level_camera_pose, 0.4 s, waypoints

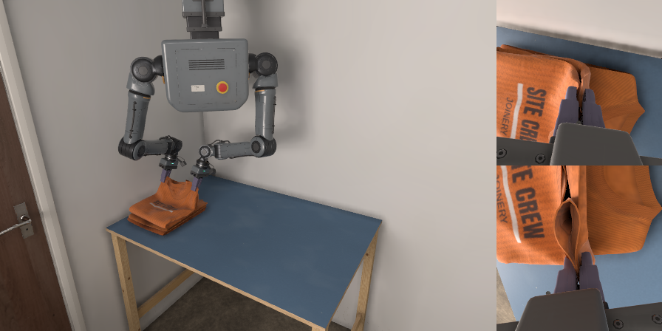R -289 746 1578, -33 93 -16, 50 31 81, 8. L -478 747 1695, -33 93 -16, 51 31 80, 8. Base. Camera 892, 0 37 93, 100 1 0
R428686644467593484550531581008 L381687674467593484551531580008 B500500500

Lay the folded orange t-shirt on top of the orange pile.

R432695652458584466544552573007 L385695681458584466545552573007
